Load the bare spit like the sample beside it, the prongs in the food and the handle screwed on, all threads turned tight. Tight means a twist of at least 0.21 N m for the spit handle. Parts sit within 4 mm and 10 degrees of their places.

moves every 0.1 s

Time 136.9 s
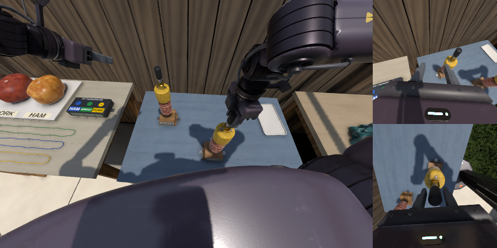C560 R538596307500600500525500403042e607514282 L427566351533565568590500456049e370548244

R500499498500448500500
R500499498500448500500e498496500
R501500499500448500500
R501500499500448500500e498496499
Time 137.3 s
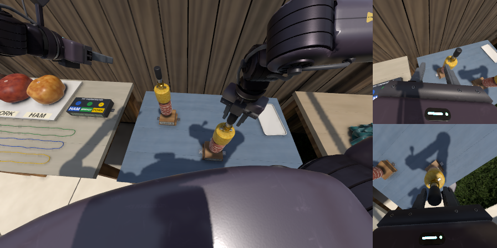C560 R538596306501600500587499450042e607513281 L427566351533565568590500456049e370548244

R500500499500448500500
R500499499500448500500e498496500
R501499499500449500500
R501499499500448501500e498497498
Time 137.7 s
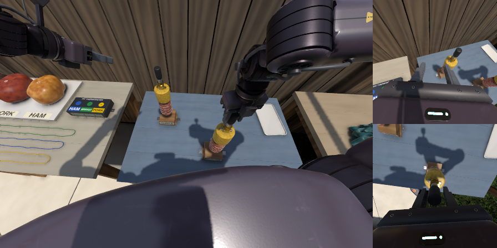C560 R538596307501600500596499527042e606511281 L427566351533565568590500456049e370548244

R500500499499448501500
R500500499500448500500
R501500499500449500500e498496500
R501499499500449500500e500502503
